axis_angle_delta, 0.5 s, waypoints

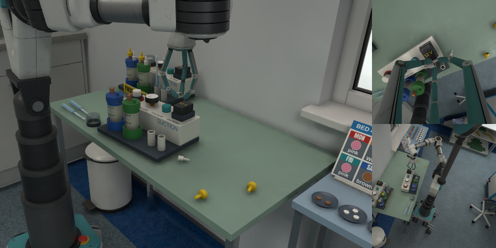R 385 -242 984, 0 0 -100, -75 -66 0, 18, tips 0 -13 199, 17 10 200, -11 9 198. Base. Camera -241 -1096 1394, 55 72 -44, 80 -59 3

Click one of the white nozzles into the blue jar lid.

position: -9.6 -4.8 -6.4; rotation: 0.00 0.01 -1.00 38.7; gripper: 0.4; thumb: 0.0 0.5 -0.1; index: 0.0 0.0 0.0; middle: 0.4 -0.6 -0.2
base: 0.0 0.1 0.0
